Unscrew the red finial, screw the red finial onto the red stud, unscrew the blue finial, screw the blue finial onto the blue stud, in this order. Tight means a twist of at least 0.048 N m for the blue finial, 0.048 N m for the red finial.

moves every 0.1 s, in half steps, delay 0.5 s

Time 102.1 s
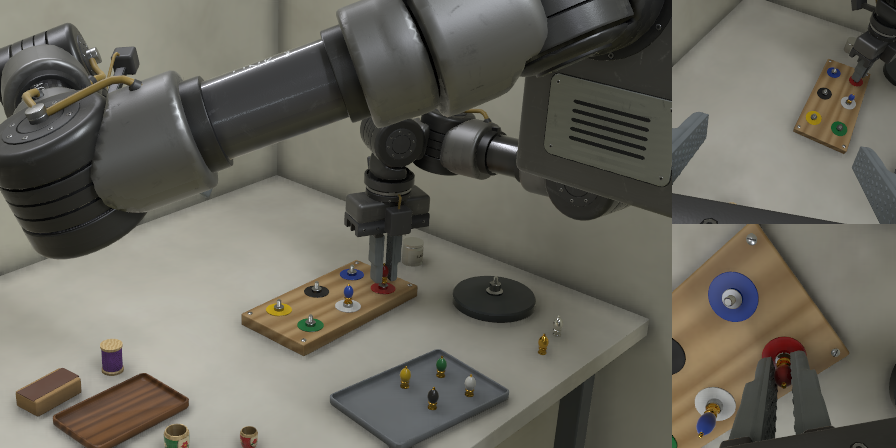C524 R524684609500600500598500520012e588630576 L455625557528561574590511457110e454580447

R500500500500620500500
R500500500499620501500
R500500500499618501500
R500500500500618500500
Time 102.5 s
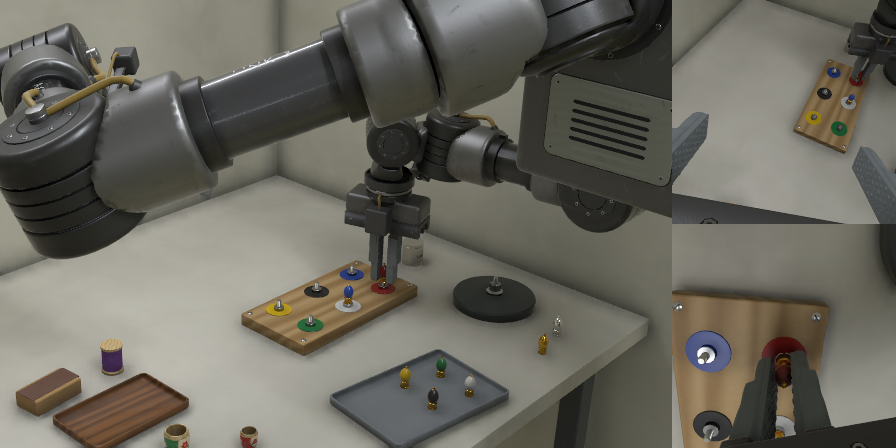C524 R524684609500600500586500449012e590631574 L455625557528561574590511457110e454580447

R500500500500618500500
R500500500500618500500
R500500500500618500500
R500500500500620500500
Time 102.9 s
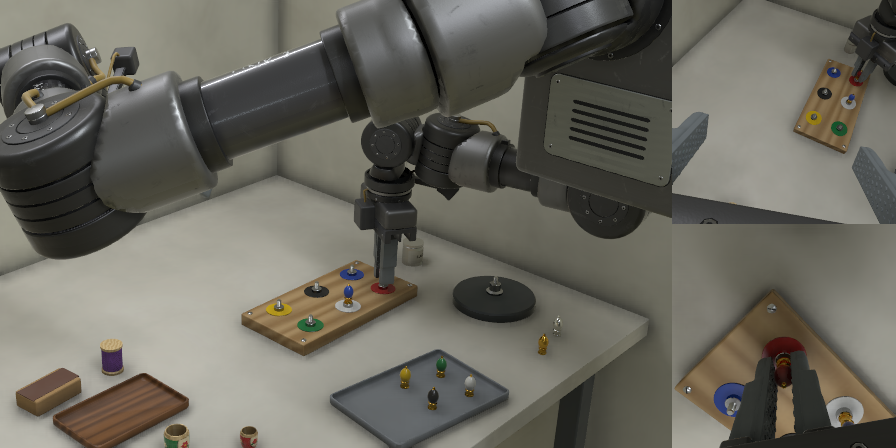C524 R524684609499600500509500400012e593633573 L455625557528561574590511457110e454580447

R500500500500618500500
R500500500500618500500
R500500500500618500500
R500500500500620500500
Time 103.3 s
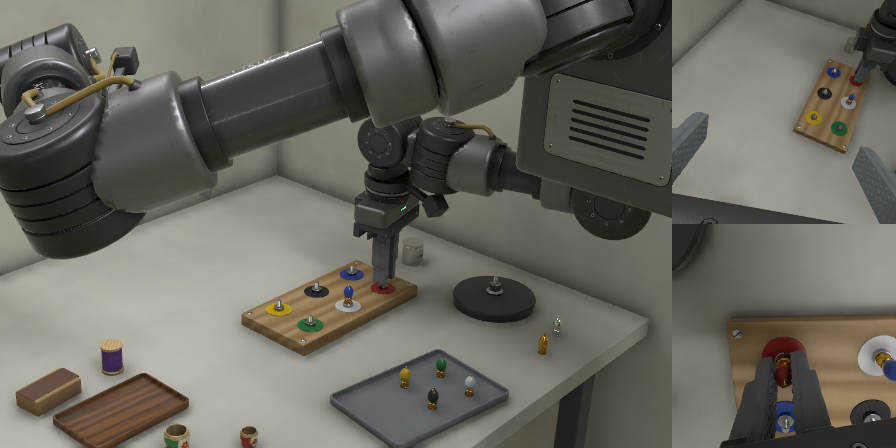C524 R524684609500600501433501426012e593633574 L455625557528561574590511457110e454580447

R500500500500620500500
R500500500501618501500
R500500500501618501500
R500500500500620500500
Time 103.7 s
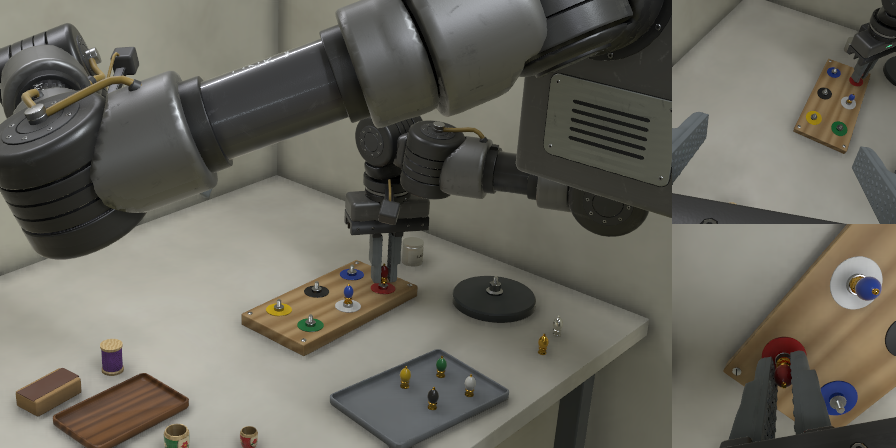C524 R524684609501600500400501500012e592632576 L455625557528561574590511457110e454580447

R500500500500620500500
R500500500500620500500e477488501
R500500500500610500500e489496499
R500500500500572500500
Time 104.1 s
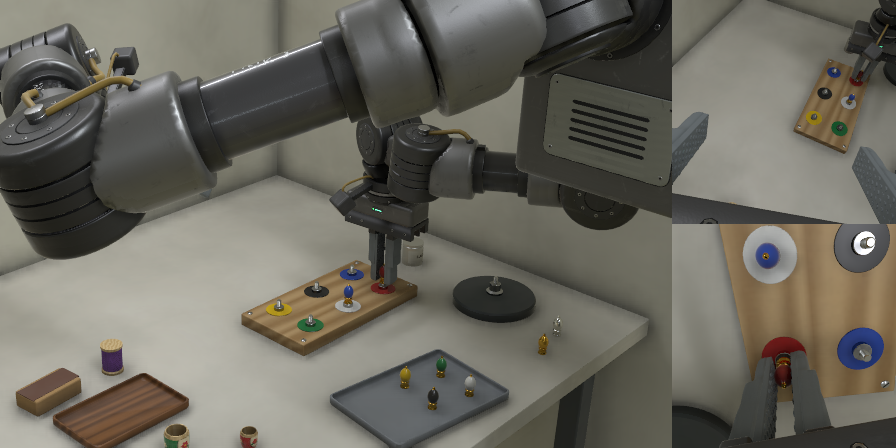C524 R524684609501600500426500567012e589630577 L455625557528561574590511457110e454580447

R500500500500530500500
hold
hold
R500500500500498500510
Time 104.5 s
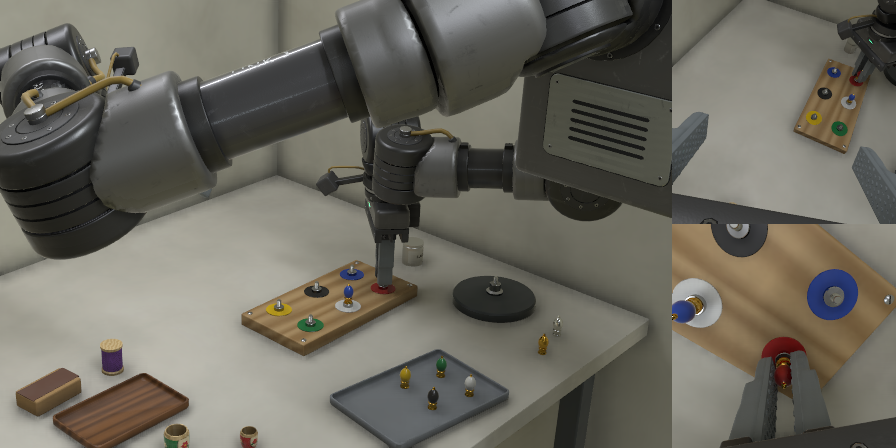C524 R524684609501600500509500600012e584627578 L455625557528561574590511457110e454580447

R500500500500498500509
hold
hold
R500500500500492500500
R500500500500454500500
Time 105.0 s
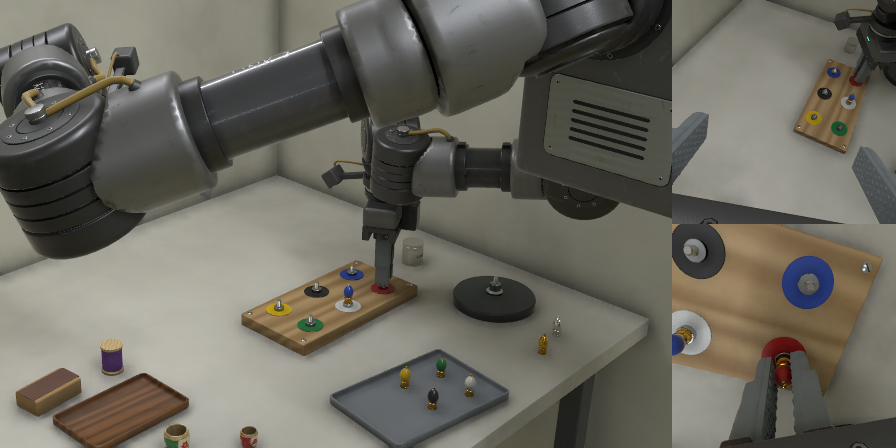C524 R524684609501600500523500597012e583627578 L455625557528561574590511457110e454580447

R501500499500412500500
R503500500500386500500
R501500501499380501500
R501500501499380501500
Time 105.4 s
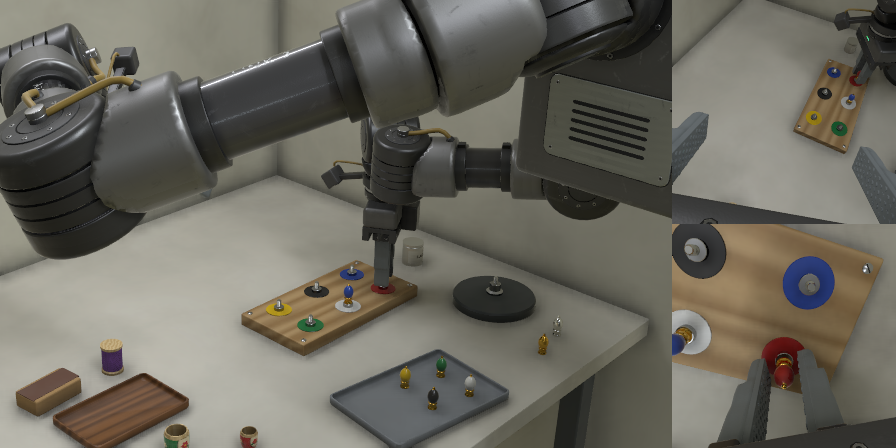C524 R524684609501600500521500598022e583627578 L455625557528561574590511457110e454580447

R500500500499382501500
R500500500501382501500
R500500500501382501500
R500498500500382500500
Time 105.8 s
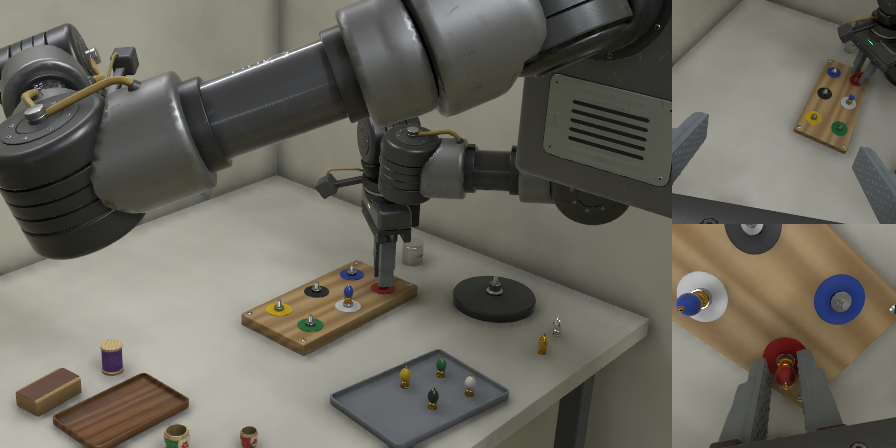C524 R524685609501600500472500596021e587629577 L455625557528561574590511457110e454580447

R500500500500382500500
R500500500499382501500
R500500500500380500500
R500500500500380500500
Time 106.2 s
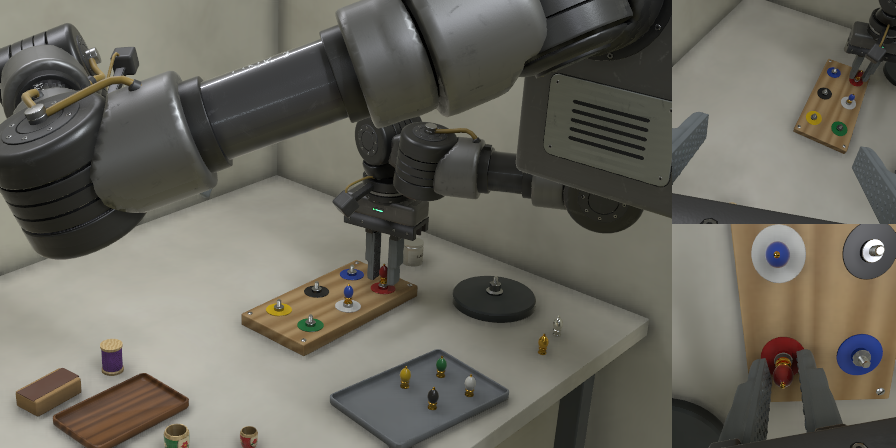C524 R524685609501600501406500533021e592632576 L455625557528561574590511457110e454580447

R501500499500382500500
R500500500500382500500
R500500500500380500500
R500500500500380500500
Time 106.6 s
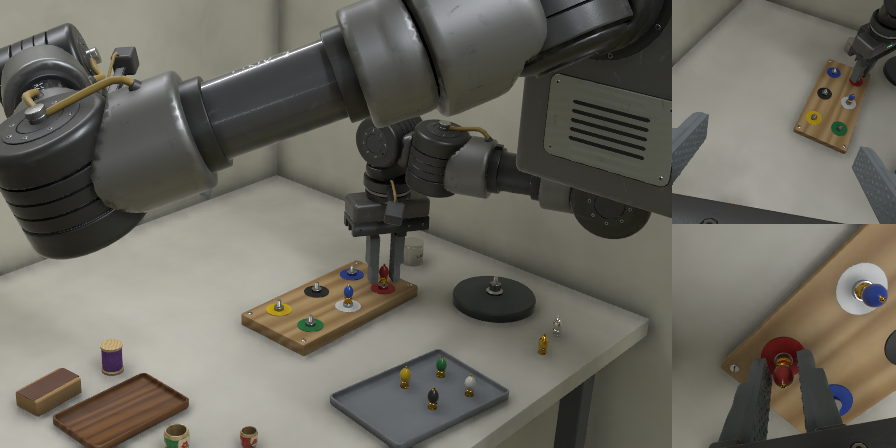C524 R524685609500600501408500462021e593633575 L455625557528561574590511457110e454580447

R500500500500382500500
R500500500500382500500
R500500500500382500500
R500498500500382500500
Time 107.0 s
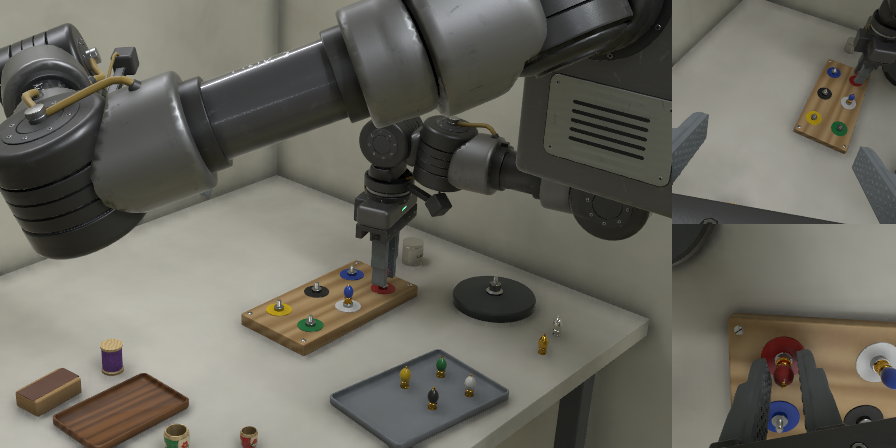C524 R524684609500600501466500406021e593633574 L455625557528561574590511457110e454580447

R500498500500382500500
R500500500500382500500
R500500500501382499500
R501500501501380499500
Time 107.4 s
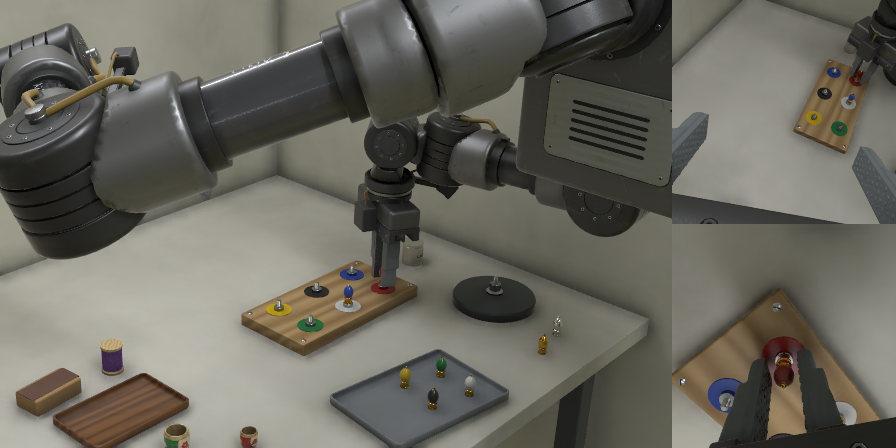C524 R524685609499600500557500418021e591632574 L455625557528561574590511457110e454580447

R501500501499382499500
R501500501499382499500e487490512
R500500500500388500500e496498501
R501500499500428500500
